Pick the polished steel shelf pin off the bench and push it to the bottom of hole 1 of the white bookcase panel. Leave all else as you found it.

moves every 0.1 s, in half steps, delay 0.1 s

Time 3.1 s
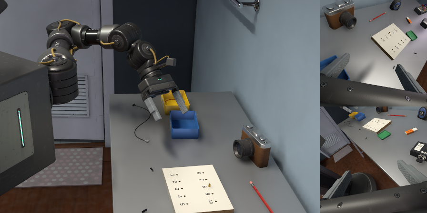C526 R474652389528551581591511461110e395633322 L515656550546566441430487430110e424615611

hold
R500494500 L500494500
R500480500e500482500 L500480500e500482500
R500462500e500464500 L500462500e500464500
R500448500e500450500 L500448500e500450500
R500446500e500450500 L498446499e500448500
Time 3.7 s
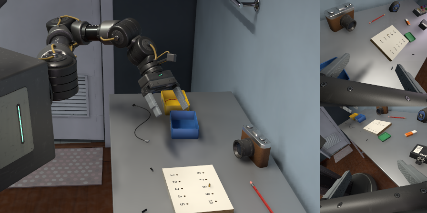C526 R474646389528551581591511461110e395627321 L515649550546566441430486430110e424609611

R500450500e500452500 L500452500e500452500
R500452500e500454500 L500452500e500454500
R500458500e500456500 L500458500e500458500
R500468500e497462501 L500466500e500462500
hold
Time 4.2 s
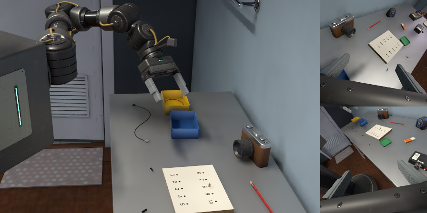C526 R474636389528551581591511461110e395618321 L515639550546566441430486430110e424600611

hold
hold
hold
hold
L498504492498504499460
L497512483498508496460
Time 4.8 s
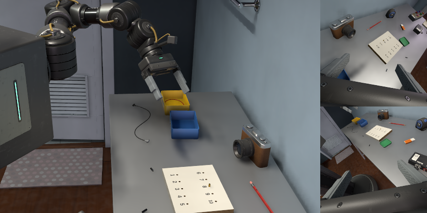C526 R474635389528551581591511461110e395616321 L515638550546566441430486430110e424598611

L496526468495514494460
L493540454494520491460
L485554438491526489460
L477564428489528485469
L465572427485526480500e489578488
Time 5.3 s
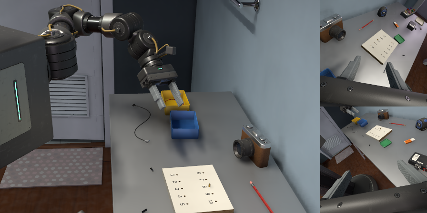C526 R474635389528551581591511461110e395616321 L513645541541561433421488440053e426604611

L455576432485524480500e474584482
L448576442486518478500e460568480
L448576452489512480500e463534487
L456574465491504484500e475506495
L468572473495500489500e491500499
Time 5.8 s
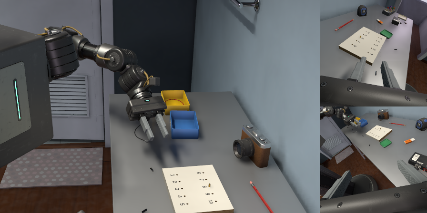C526 R474635389528551581591511461110e395615322 L503663526537546420410496456037e421620608

L484564481497498493500e504512498
L495554487e512526494
L501538491e509526494
L505524493
L502510497
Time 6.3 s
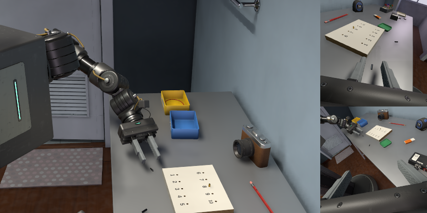C526 R474635389528551581591511461110e395615321 L499678521540542418410500456037e421623607

L501504498
hold
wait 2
L498504499500500500486
L499508497
L501514496
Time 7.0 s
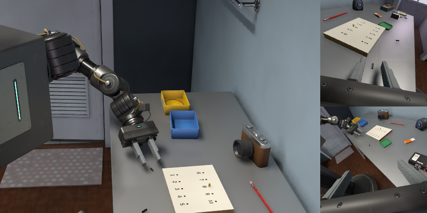C526 R474635389528551581591511461110e395615322 L499680521540542419410500456035e421625607

L501516496
L502514497
L501510498
hold
hold
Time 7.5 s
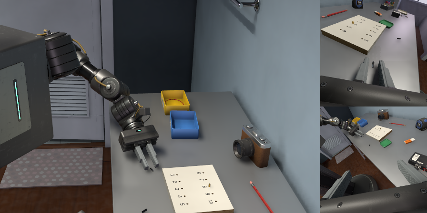C526 R474635389528551581591511461110e395615322 L500683520540542418410500456023e422627606

hold
L500500500500500500478
hold
hold
hold
hold
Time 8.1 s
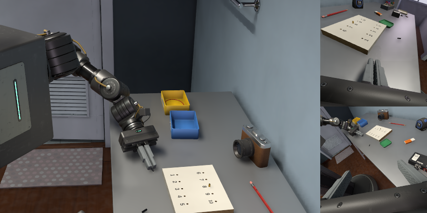C526 R474635389528551581591511461110e395615322 L500683520540542419410500456004e422627606

hold
L500490500
L500472500
L500454500
L498448499
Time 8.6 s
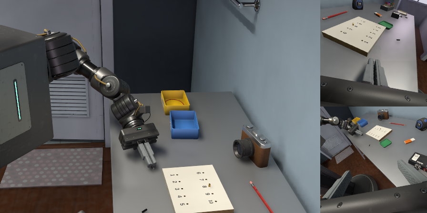C526 R474635389528551581591511461110e395615322 L500678520540542419410500456004e422624607

L498458499
L500478500
hold
hold
L500500500
L500498500
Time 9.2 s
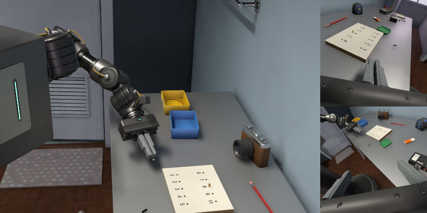C526 R474635389528551581591511461110e395615322 L500673520540542418410500456004e422620608

L500492500499496509500
L503486499496492519500
L507482497491482538500e519480508
L508480496488474552500e530474509
L511480495487466561500
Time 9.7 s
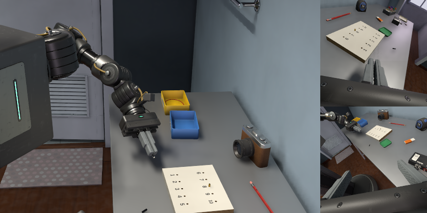C526 R474635389528551581591511461110e395615322 L501670520539546420415483449004e424618609

L512480494487464564500
L516488491487460564500
L517494490487460564500
L518500491487458561500
L518500491487456561500
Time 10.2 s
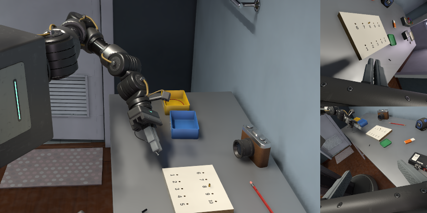C526 R474635389528551581591511461110e395615322 L504667518535559427460439432004e439607612

L518500491489452561500e566472500
L520498489489452561500e568474496
L520500489492450558500e568478494
L522500489492450558500
L520500489493448556500
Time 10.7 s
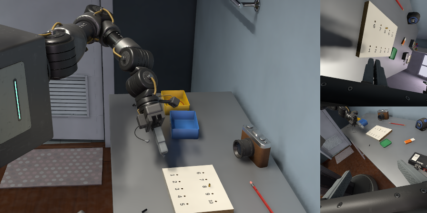C526 R474635389528551581591511461110e395615322 L508667515531569434516428432004e451602611

L520500489491446555500
L520500489492442553500
L520500489493442551500
L517500490495442550500
L516500491495440550500e560498476
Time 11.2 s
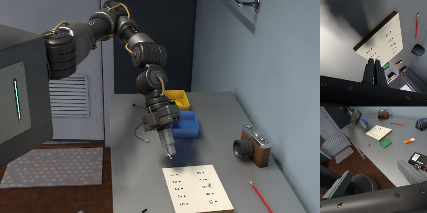C526 R474635389528551581591511461110e395615322 L513667513527578443571444457004e467597607

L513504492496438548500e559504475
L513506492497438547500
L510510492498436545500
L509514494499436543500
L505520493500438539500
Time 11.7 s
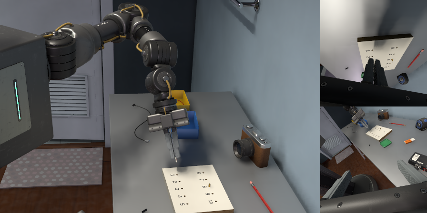C526 R474635389528551581591511461110e395615322 L516669511521586454597477503004e481597601

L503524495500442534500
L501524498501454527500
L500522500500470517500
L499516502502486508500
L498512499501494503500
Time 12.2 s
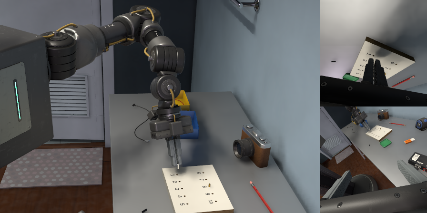C526 R474635389528551581591511461110e395615322 L517674510517591461592499539004e491597595

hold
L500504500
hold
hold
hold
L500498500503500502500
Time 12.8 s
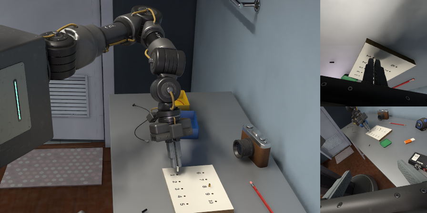C526 R474635389528551581591511461110e395615322 L517675510517591462592500540004e491598595

L500496500508500506500
L500494500514500507500
L498494499520500509500
L498494499519500508500
L500496500515500506500
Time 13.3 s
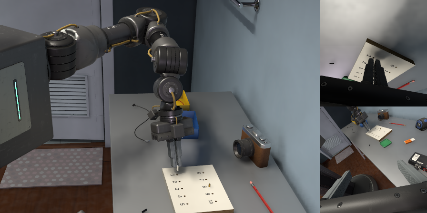C526 R474635389528551581591511461110e395615322 L517674510513595471591500540004e499598588

L501498503509500504500
hold
L500500500
hold
hold
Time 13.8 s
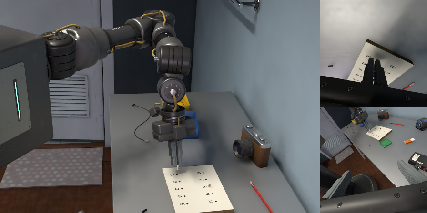C526 R474635389528551581591511461110e395615322 L517674510510597476591500540004e502598586

hold
L498510499
L498518499
L500520500
L500514500
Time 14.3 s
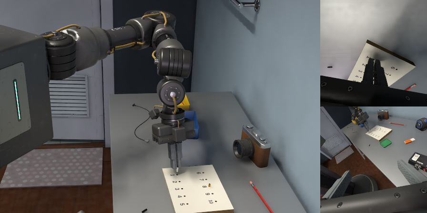C526 R474635389528551581591511461110e395615322 L517676510510597476591500540004e502598585

L500508500
L500506500
L500506500
L500506500
L500506500
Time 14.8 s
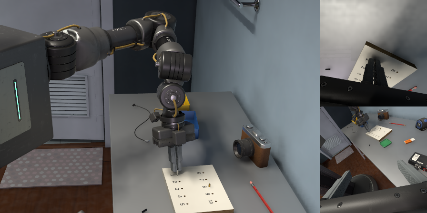C526 R474635389528551581591511461110e395615322 L517678510510596476591500540004e503599585

L500506500
hold
hold
hold
L500502500511500505500
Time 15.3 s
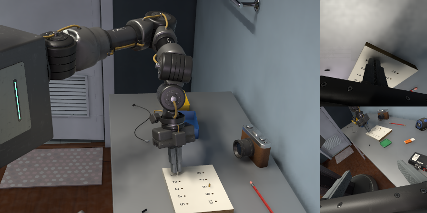C526 R474635389528551581591511461110e395615322 L517679510510596476592500540004e503599585

L499502502520500509500
L500502500528500512500
L500504500528500512500e560488432
R500500500 L500506500519500508500
L500508500509500504500
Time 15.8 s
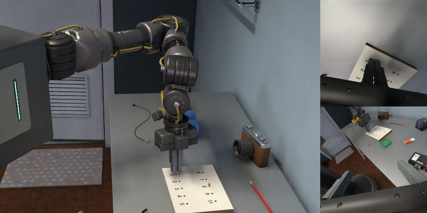C526 R474635389528551581591511461110e395615322 L517679510503600492591500540004e512599575

L500510500e508496491
Le506496495
hold
L500506500
hold
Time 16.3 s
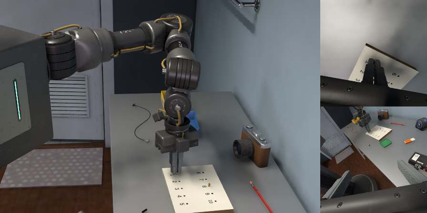C526 R474635389528551581591511461110e395615321 L517680510502600495592500540004e514597572

hold
L500504500500500500532
hold
hold
hold
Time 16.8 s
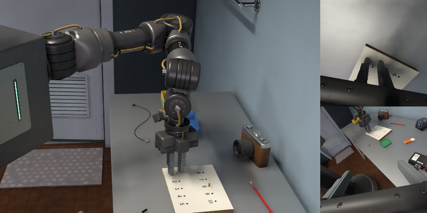C526 R474635389528551581591511461110e395615321 L516680510502600495592500540028e514597572

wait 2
L500494500
L500484500498500499500e495486507
L498470503492500497500
L494458508486500493500
L493452514478500490500
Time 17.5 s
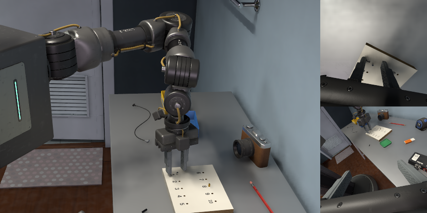C526 R474635389528551581591511461110e395615322 L517678510503600493592500540036e513595573

L493450517472500488500
L492454519469500486500
L490456518469500486500
L491464516474500489500
L495474511481500492500
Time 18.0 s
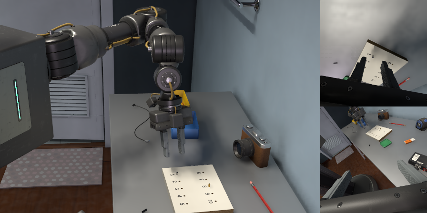C526 R474635389528551581591511461110e395615321 L515666514513595471591500540036e494597593

L498486506489500495500
L499494502
hold
hold
hold
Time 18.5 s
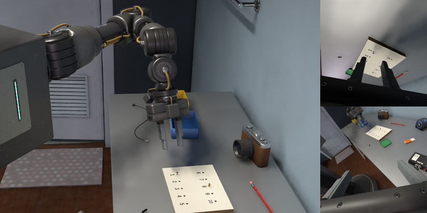C526 R474635389528551581591511461110e395615321 L514663516517591463592500540036e485599599

hold
hold
hold
hold
hold
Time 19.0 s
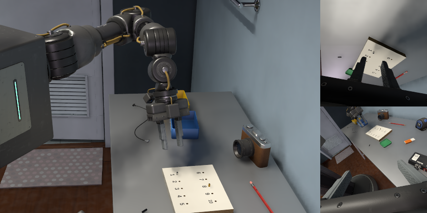C526 R474635389528551581591511461110e395615321 L514663516517591463591500540036e485599599

hold
hold
hold
hold
hold
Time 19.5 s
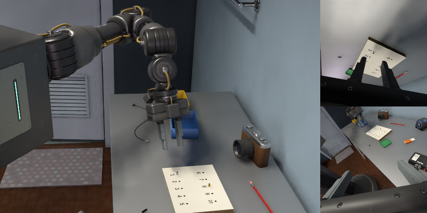C526 R474635389528551581591511461110e395615321 L514663516517591463591500540036e485599599

done
